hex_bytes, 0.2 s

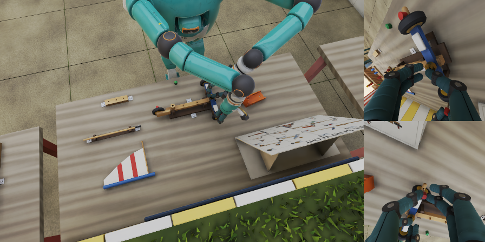R 171 811 369, -9 100 1, -75 -7 -65, 8, tips 0 -10 145, 12 19 147, -12 10 148. L 132 826 482, -55 82 -17, 82 49 -31, 3, tips 0 10 145, 12 -10 147, -12 -10 147. Base. Camera 1715, 0 92 39, 100 0 0

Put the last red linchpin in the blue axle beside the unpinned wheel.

7FD80083C800800800FFF800800800800800800800800800800800800800800800DF2800800800800800800800800800800800800
